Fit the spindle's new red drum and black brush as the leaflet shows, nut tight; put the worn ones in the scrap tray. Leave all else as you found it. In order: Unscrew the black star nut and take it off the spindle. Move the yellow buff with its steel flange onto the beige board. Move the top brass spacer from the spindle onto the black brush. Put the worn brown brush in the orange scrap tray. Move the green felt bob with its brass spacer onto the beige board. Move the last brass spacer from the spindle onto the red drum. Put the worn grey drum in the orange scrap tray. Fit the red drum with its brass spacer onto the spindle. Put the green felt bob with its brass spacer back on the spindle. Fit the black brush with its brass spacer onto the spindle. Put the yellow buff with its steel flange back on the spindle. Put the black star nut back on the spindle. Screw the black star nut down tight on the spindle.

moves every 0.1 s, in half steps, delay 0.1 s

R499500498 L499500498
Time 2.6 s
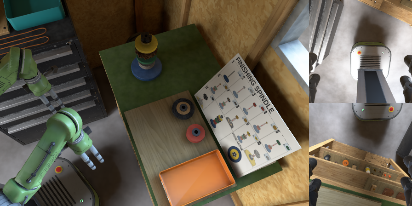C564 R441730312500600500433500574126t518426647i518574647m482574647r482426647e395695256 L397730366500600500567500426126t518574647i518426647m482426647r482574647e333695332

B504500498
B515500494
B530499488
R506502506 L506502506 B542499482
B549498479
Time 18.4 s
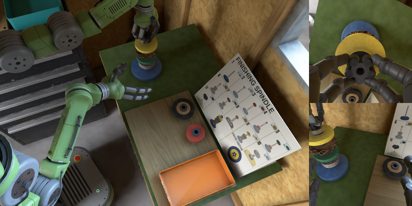C564 R485709373565550557566500425126t518426647i518574647m482574647r482426647e417705271 L496708428500600500567500575030t519523647i518477646m482486645r482514644e430661391

L497498499500382500500
L496496497500382500500t500491497m500501500
L496498497500382500500r500501500
L496498497500382500500
L495498498500382500500
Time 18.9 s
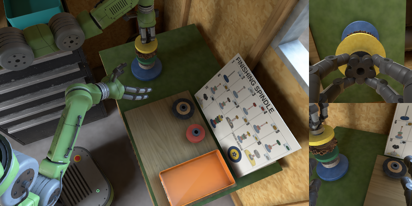C564 R485709373565550557566500425126t518426647i518574647m482574647r482426647e417705271 L496708429500600500459500591030t519523647i518477646m482486645r482515645e430664392

L495498498500380500500
L495498498500380500500t500490497i500513496r500499500
L496498497498382501500
L496498497500382500500
L496496497500382500500
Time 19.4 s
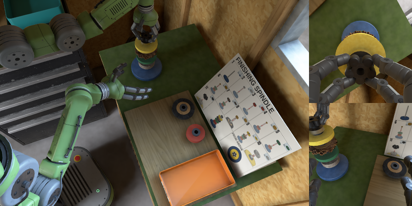C564 R485709373565550557566500425126t518426647i518574647m482574647r482426647e417705271 L496708429500600500401500510030t519523647i518477646m482486645r482515645e430664392

L495498496500382500500
L495498496500382500500
L495498496500382500500i500512496r500501500
L495498496502390499500
L496498497502428499500
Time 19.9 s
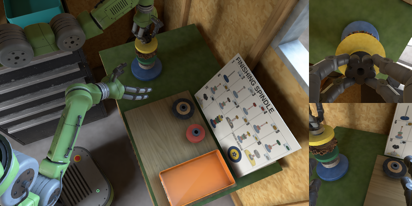C564 R485709373565550557566500425126t518426647i518574647m482574647r482426647e417705271 L495708429499600500441499419030t519523647i518477646m482486645r482515645e430665392

L496498497500470500500
hold
hold
Lt500492498i500510497r500499500
Lt500497499i500503499m500501500r500499500
Lt500501500i500499500m500499500r500501500
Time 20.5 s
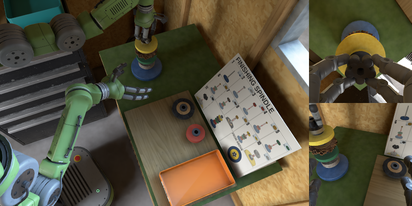C564 R485709373565550557566500425126t518426647i518574647m482574647r482426647e417705271 L495708429499600500460500408033t519525647i518475646m482485645r482515645e430665392

Lt500501500i500499500m500498500r500502500
Lt500502500i500498500m500497500r500503500
Lt500502500i500498500m500497500r500504500
Lt500506500i500494500m500491501r500510501
Lt500506500m500484501r500515501
Lt500503500m500483501r500516501
Lt500501500i500499500m500491501r500508501
L496498497500508500500m500498501r500502501
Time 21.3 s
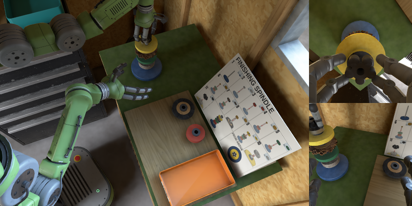C564 R486709373565550557566500425126t518426647i518574647m482574647r482426647e417705271 L495708429499600500460500408045t519531647i518470647m482469646r482531646e430665392

L496498497499546498500
L497496499499588498500
L497498499500612500500r500499500
L497498499502618499500
L496500497500620500500
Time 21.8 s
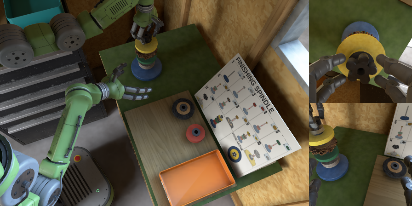C564 R485709373565550557566500425126t518426647i518574647m482574647r482426647e417705271 L496708429500600500420500440045t519531647i518470647m482469647r482531647e430664392

L497498499500618500500
L497496499500618500500
L498498497500618500500
L498498497500618500500
L498498497500618500500
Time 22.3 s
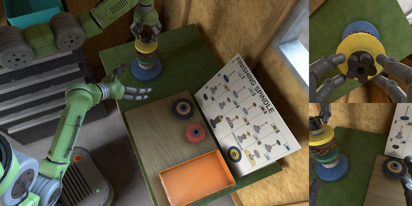C564 R485709373565550557566500425126t518426647i518574647m482574647r482426647e417705271 L496708429500600500413500549045t519531647i518470647m482469647r482531647e430663392

Re501498502 L495498496500618500500e501502502
L495498496500618500500
L495498496500618500500
L498498497500618500500
L497500495500618500500
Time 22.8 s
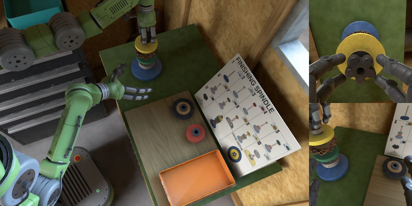C564 R485709373565550557566500425126t518426647i518574647m482574647r482426647e417705271 L496708428500600500498500600045t519531647i518470647m482469647r482531647e430662391

L496498497500618500500
L496498497500618500500
Re501498502 L496498497500618500500e500496500
L495498496500618500500
L494498497500618500500
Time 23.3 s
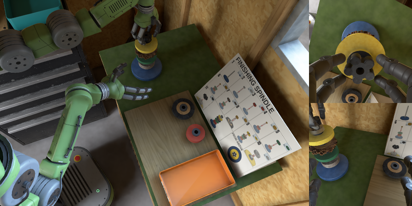C564 R485709373565550557566500425126t518426647i518574647m482574647r482426647e417705270 L496708428500600500586500552045t519531647i518470647m482469647r482531647e430660391

L495498498500618500500
L495498498499618498500
L495498498499618498500
L495498498500610500500
L497498499500572500500
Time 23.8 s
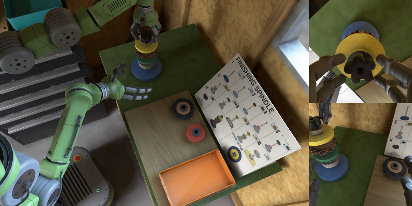C564 R485709373565550557566500425126t518426647i518574647m482574647r482426647e417705270 L496708428500600500592500461045t519531647i518470647m482469647r482531647e429657391

hold
hold
hold
L495498498t500497500i500503500m500503500r500497500
Lt500494500i500508500m500505500r500491500
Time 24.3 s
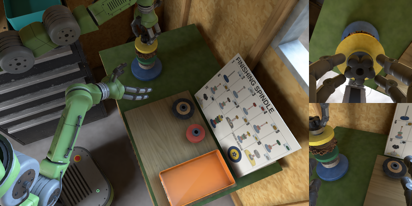C564 R486709373565550557566500425126t518426647i518574647m482574647r482426647e417705270 L496708428500600500575500434044t519530647i518470647m482470647r482530647e429655391

L496498497i500505500m500505500r500495500
Lt500494500i500505500m500505500r500495500
Lt500495500i500505500m500505500r500495500
Lt500499500i500501500m500501500r500499500
Lt500494497i500510497m500509497r500491497
